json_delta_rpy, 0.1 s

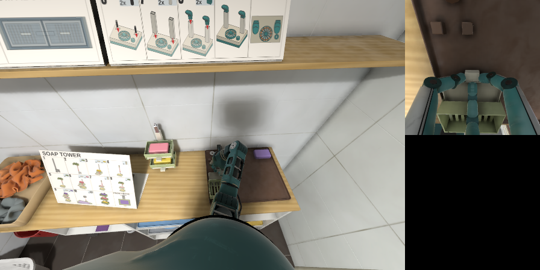R 513 33 825, -10 -3 -99, -16 -99 4, 17, tips 0 -24 152, 19 11 152, -4 2 150. Base. Head 16 49. Camera 105 21 1603, 63 18 -75, 27 -96 0

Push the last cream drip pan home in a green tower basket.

{"arm": {"position": {"x": -1.3, "y": -0.4, "z": -0.1}, "grip": 0.01, "thumb": {"thumb_x": 0.0, "thumb_y": -3.8, "thumb_z": 2.0}, "index": {"index_x": 5.0, "index_y": 2.0, "index_z": 2.5}, "middle": {"middle_x": -3.0, "middle_y": 1.5, "middle_z": 2.0}}}
